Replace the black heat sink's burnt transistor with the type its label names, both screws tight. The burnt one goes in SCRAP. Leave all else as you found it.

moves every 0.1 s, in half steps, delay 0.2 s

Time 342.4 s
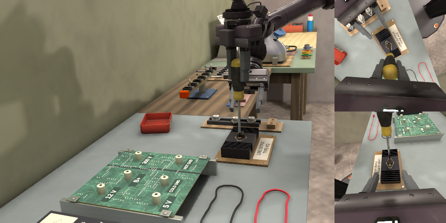C517 R551575494473561426406500534060e638503565 L544549474500600500564500423031e551455404

L503506497500382500500e500504503
L503506497501382499500e501498501
L503506497500384500500e499506501
L503506497500394500500e497510500
L503506497500410500500e500502503
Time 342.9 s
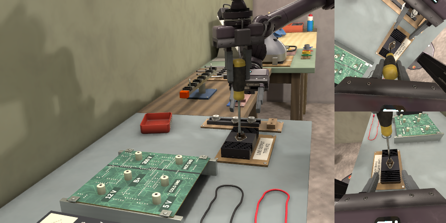C517 R551575494473561426406500534060e638503565 L544549474500600500594500535031e551455404

L503506497500446500500
hold
hold
hold
L504496496
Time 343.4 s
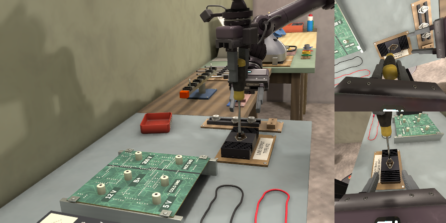C517 R551575494473562426406500534060e638503565 L544549474500600499571500570031e551455404

L504490496501504499500
L503488497501536499500
L503492497500572500500e512474511
L503496497499596501500e515468514
L501498499501610501500
L501498499500616500500e516470512
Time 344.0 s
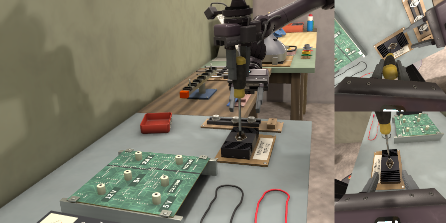C517 R551575494473562426406500534060e638503565 L544547473500600500588500547031e552451404

L500498497500616500500
L500498497500616500500e522468515
L503498497501616501500
L503498497501616501500
L503498497500616500500e526470522
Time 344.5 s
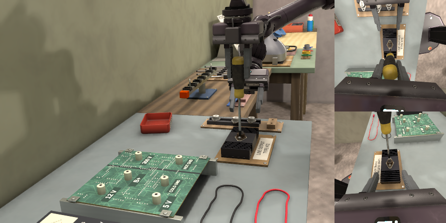C517 R551575494473561426406500534060e638503565 L544547474500600500582500443031e557443407

L501498499500616500500
L501498499500616500500
L501498499500616500500e509494511
L501498499500618500500e497504503
L501498496501616501500e500502503
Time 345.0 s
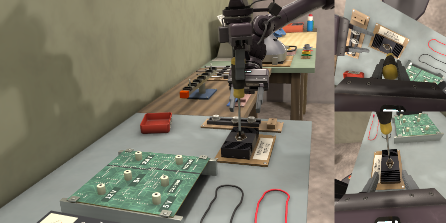C517 R551575494473561426406500534060e638503565 L544547474500600500474500403031e564434412

L501498496500616500500e502500504
L503498497500616500500e499504504
L503498500500616500500e497504503
L501498499500618500500e499504501
L500498497500614500500e500502503
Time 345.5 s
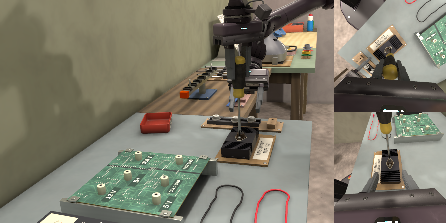C517 R551575494473561426406500534060e638503565 L544547474500600500404500470031e564434411

L501498496500604500500e494508500
L503500497500588500500e490512499
L503508497500552500500
L501514499500510500500e486524500
L501510499500464500500e474536492
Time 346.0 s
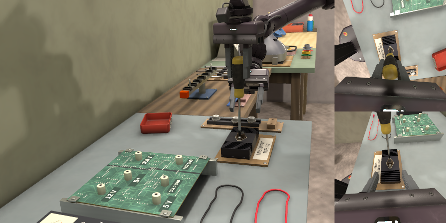C517 R551575494473562426406500534060e638503565 L544548474500600500427500569031e563435411

L503506497501428499500
L501506496501402499500
L503506497501388499500
L503506497500382500500
L503506497500380500500
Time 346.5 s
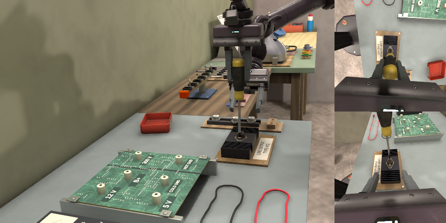C517 R551575494473562426406500534060e638503565 L544549474500600500405500530031e558442408

L501506496501380499500
L501506496501382499500e487528493
L503506497500382500500
L503506497500380500500
L503506497500380500500e491524497
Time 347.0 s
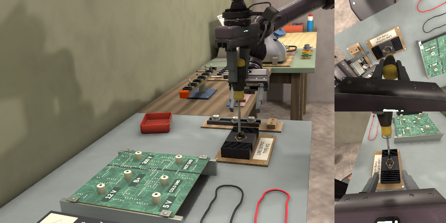C517 R551575494473562426406500534060e638503565 L544549474500600500431500428031e553450405

L501506496501382499500e497510500
L503506497500382500500e500504503
L503506497500380500500e497512503
L503506497500382500500e499506501
L503506497500382500500e499506501
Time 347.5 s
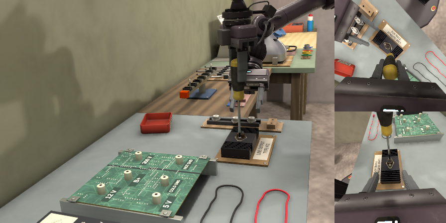C517 R551575494473562426406500534060e638503565 L544548474500600500535500406031e551454404

L503506497500382500500e499506501
L503506497500380500500e502498504
L503506497500380500500e500504503
L503506497500384500500e500504503
L503506497501394499500
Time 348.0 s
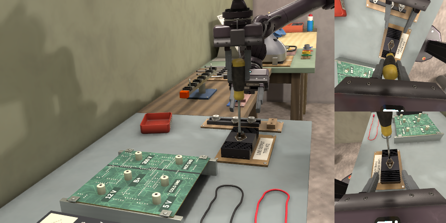C517 R551575494473562426406500534060e638503565 L544548474500600500600500491031e551454404

L503504497500410500500
L503496497500446500500
L503490497501488499500
L503488497501534499500
L503492497500572500500
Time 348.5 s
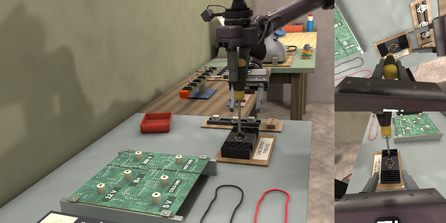C517 R551575494473561426406500534060e638503565 L544548474500600500572500569031e550457403

L503496497501596501500
L503498497501610501500
L500498497500616500500e515468514
L501498499500616500500
L501498499501616501500
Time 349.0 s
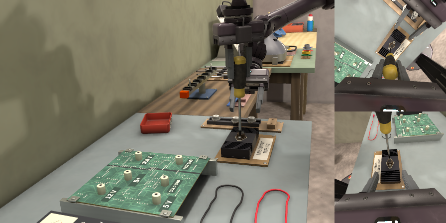C517 R551575494473561426406500534060e638503565 L544547474500600500600500507031e551453403

L503500497501616501500e519468515
L503498497499616501500
L501496499499616501500
L500498497500616500500
L501500496500616500500e525470518
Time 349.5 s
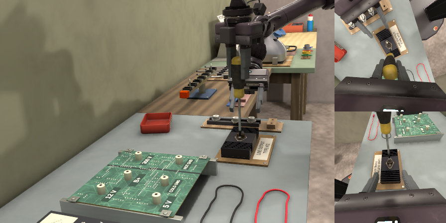C517 R551575494473562426406500534060e638503565 L544547474500600500550500413031e556443407

L503498497500616500500
L501496499500616500500
L501498499501616499500e516484512
L503498497501618499500e504496504
L501498496501618501500e499504501
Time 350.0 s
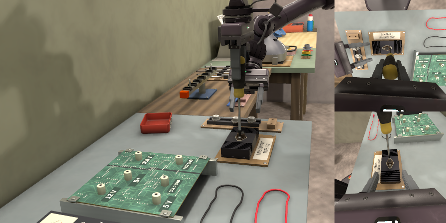C517 R551575494473561426406500534060e638503565 L544547474500600499444499417031e563435411

L500498497501616501500e497506503
L501498499500616500500e497504503
L503498497500614500500e499504504
L503498497500604500500e494508500
L501500499500586500500e492512500
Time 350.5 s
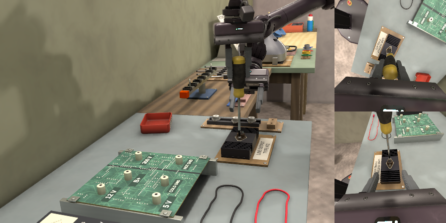C517 R551575494473562426406500534060e638503565 L544547474500600500401500515031e564434411

L500508497500552500500
L503514497
L503510497
hold
hold
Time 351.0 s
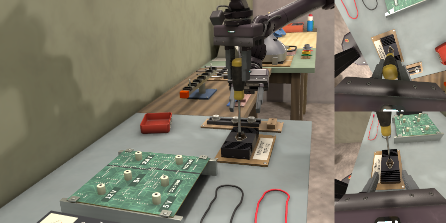C517 R551575494473562426406500534060e638503565 L544548474500600500430500571031e563435411

hold
L503506497500462500500
L503506497500422500500
L503506497501400499500
L501506496501388499500
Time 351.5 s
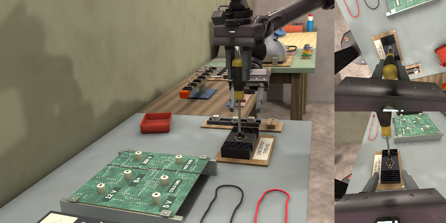C517 R551575494473561426406500534060e638503565 L544548474499600500417500556031e561438410

L503506497501382499500
L503506497500380500500
L503506497500382500500
L503506497501382499500
L501506496503380500500
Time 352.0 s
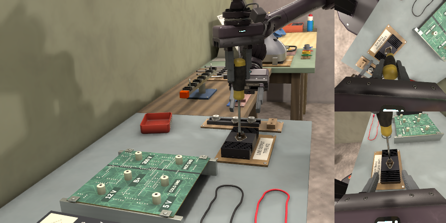C517 R551575494473562426406500534060e638503565 L544548474500600500406500465031e555445407

L503506497501380499500e486534492
L503506497501380499500
L503506497500382500500e494518500
L503506497500382500500e499506501
L503506497500380500500e499506501
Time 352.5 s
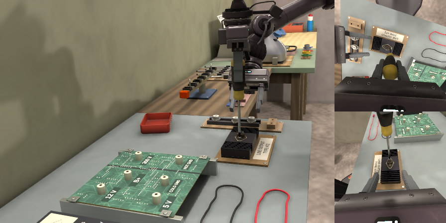C517 R551575494473562426406500534060e638503565 L544548474500600500492500400031e551454404

L503506497500382500500e500504503
L503506497501382499500e499506501
L503506497500380500500e499506501
L503506497500380500500e499506501
L503506497500382500500e499506501
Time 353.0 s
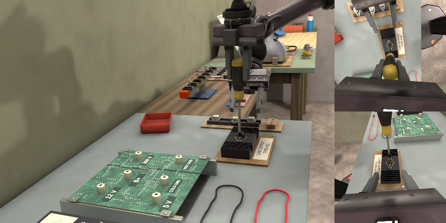C517 R551575494473562426406500534060e638503565 L544548474500600500591500459031e551454404

L503506497500384500500e500500503
L503506497500394500500e499506501
L503504497500410500500
L503496497501446499500
L501488496501486499500
